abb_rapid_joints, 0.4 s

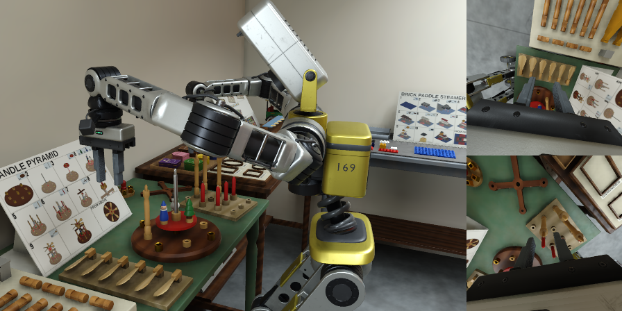R joints 114 59 -108 104 -78 89 88, 433 -286 201, 0 0 -100, -70 -71 0, 38. L joints 133 56 -118 89 -68 99 -72, 445 341 309, 0 0 -100, 98 -18 0, 36. Torso joints 355. Base. Camera -2 1178 642, 19 -94 -29, -98 -21 2
T_ROB_R: MoveAbsJ [113.6,58.9,-108.4,103.8,-77.9,89.3,87.6], vmax, fine, tool0;
T_ROB_R: g_MoveTo 37.7;
T_ROB_L: MoveAbsJ [133.1,56.5,-118.3,89.2,-67.8,99.1,-71.9], vmax, fine, tool0;
T_ROB_L: g_MoveTo 35.7;
Set_torso [354.5];
Set_base [0.0,0.0,0.0];

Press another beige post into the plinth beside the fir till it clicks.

T_ROB_R: MoveAbsJ [112.7,58.7,-108.7,103.7,-78.6,88.4,87.7], vmax, fine, tool0;
T_ROB_L: MoveAbsJ [133.1,56.4,-118.3,89.2,-67.7,99.1,-71.9], vmax, fine, tool0;
Set_base [-0.1,0.0,0.0];
